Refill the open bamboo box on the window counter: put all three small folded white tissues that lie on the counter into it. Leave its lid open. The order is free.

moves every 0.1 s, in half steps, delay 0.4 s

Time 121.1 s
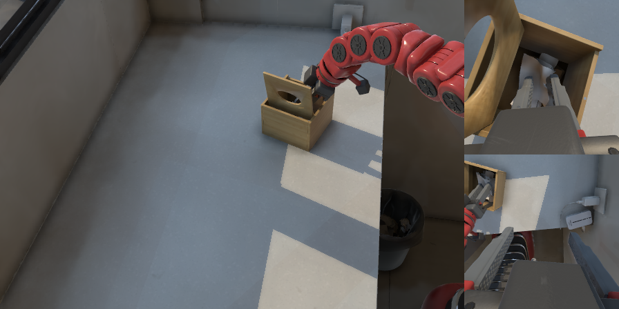C548 R553651526500600500540500592080e599589511 L524721484457587525518482597030e583651427

hold
L502474496
L502446496
L502416498
L506400502
L515392519e501438516
L529396539500500500540e503428528
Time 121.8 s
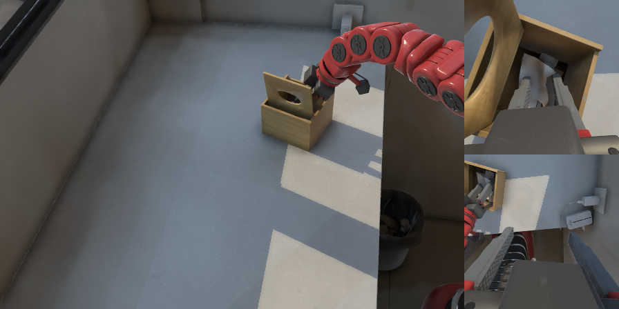C548 R553651526500600500540500592080e599589511 L524721484457587524518482597030e583650428

L538408555500500500540
L542422559500500500540
L540442553500500500533
L535456543
L523476527
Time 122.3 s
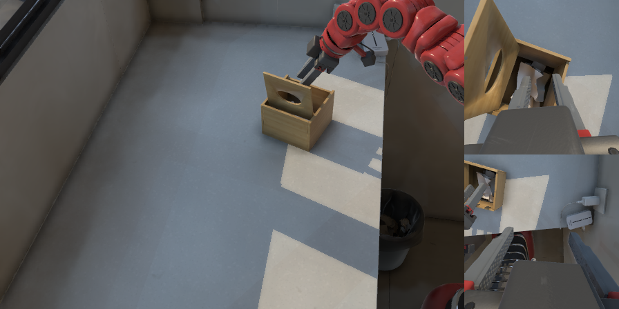C548 R553651526500600500540500592080e599589511 L526701487457587525518481597033e585641429

hold
hold
hold
hold
hold
